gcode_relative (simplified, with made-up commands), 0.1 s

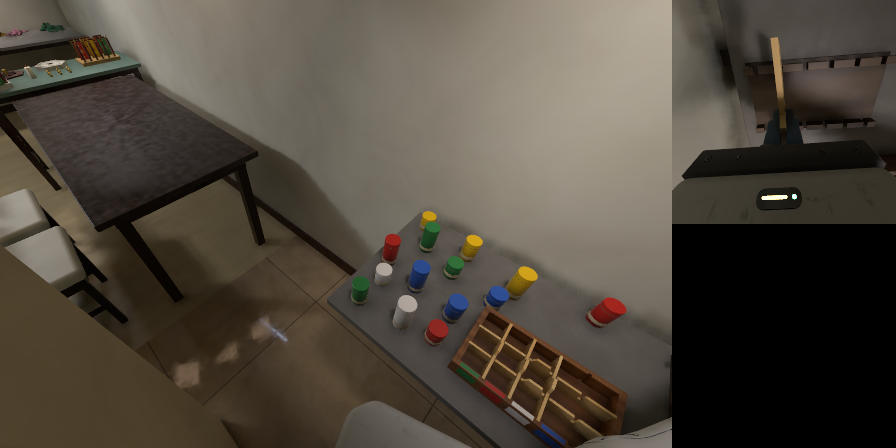R 552 -534 81, 0 0 -100, -97 26 0, 5. Base. Camera -2 184 773, 64 30 -71, 42 -91 0

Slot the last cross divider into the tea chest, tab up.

G91 G1 X-5.6 Y11.0 Z9.2 A0.1 B-0.5 C3.0 S0.4
